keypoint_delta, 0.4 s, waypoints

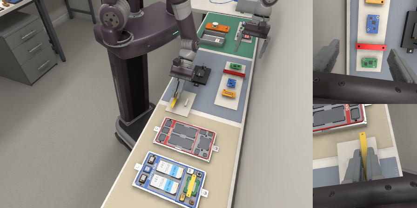R 83 644 635, -25 75 -61, -93 0 38, 12. L 407 537 800, -11 97 -23, -88 2 48, 94. Camera 1550, 0 74 67, 100 0 0

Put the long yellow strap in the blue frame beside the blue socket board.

R444491348496499500504500496 L500500499499500501499500500
